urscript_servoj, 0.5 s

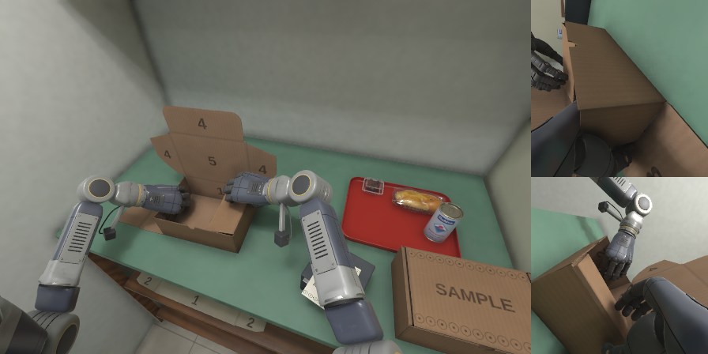R joints 5 54 -50 61 89 -62 -89, 544 134 903, 30 45 -84, -37 87 33, 46, tips 15 16 125, 21 78 126, 4 77 125, -12 77 122, -28 79 109. L joints 76 20 -49 101 53 -80 -105, 487 335 839, 60 25 -76, -30 95 7, 0, tips 16 -36 124, 21 -48 125, 5 -49 125, -13 -49 121, -27 -49 109. Torso joints 546. Base. Camera 216 -168 1411, 60 41 -69, 51 -86 -6
servoj([0.0825, 0.9447, -0.8707, 1.0671, 1.5576, -1.0864, -1.5472]) # right
rq_move(132) # right
set_thumb([0.015, 0.016, 0.125]) # right
set_index([0.021, 0.078, 0.126]) # right
set_middle([0.004, 0.077, 0.125]) # right
set_ring([-0.012, 0.077, 0.122]) # right
set_little([-0.028, 0.079, 0.109]) # right
servoj([1.3217, 0.3430, -0.8575, 1.7588, 0.9284, -1.3889, -1.8395]) # left
rq_move(255) # left
set_thumb([0.016, -0.036, 0.124]) # left
set_index([0.021, -0.048, 0.125]) # left
set_middle([0.005, -0.049, 0.125]) # left
set_ring([-0.013, -0.049, 0.121]) # left
set_little([-0.027, -0.049, 0.109]) # left
set_torso([0.546])
set_base([0.000, 0.000, 0.0000])

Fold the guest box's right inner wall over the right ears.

servoj([0.0478, 0.9698, -0.9115, 1.0051, 1.5005, -1.1147, -1.4258]) # right
rq_move(165) # right
set_thumb([0.015, 0.022, 0.124]) # right
set_index([0.021, 0.077, 0.126]) # right
set_middle([0.004, 0.068, 0.126]) # right
set_ring([-0.012, 0.068, 0.122]) # right
set_little([-0.028, 0.069, 0.109]) # right
servoj([1.3199, 0.3407, -0.8603, 1.7426, 0.9235, -1.3831, -1.8482]) # left
set_thumb([0.018, -0.049, 0.120]) # left
set_index([0.021, -0.046, 0.124]) # left
set_middle([0.004, -0.046, 0.124]) # left
set_ring([-0.012, -0.048, 0.120]) # left
set_base([0.000, 0.000, -0.0001])
